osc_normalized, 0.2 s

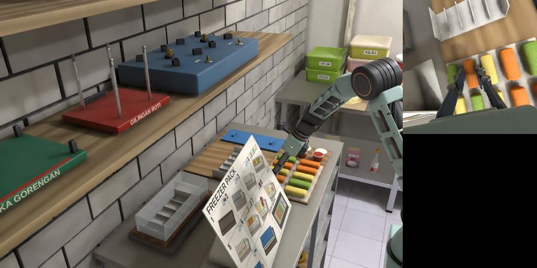R 512 -257 45, 41 12 -90, 0 -99 -13, 30. Base. Camera 169 881 825, 45 -77 -46, -87 -48 -5

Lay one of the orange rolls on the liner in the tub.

[0.000, 0.000, 0.032, 0.000, 0.000, 0.000, 0.99, 0.000, 0.000, 0.000]
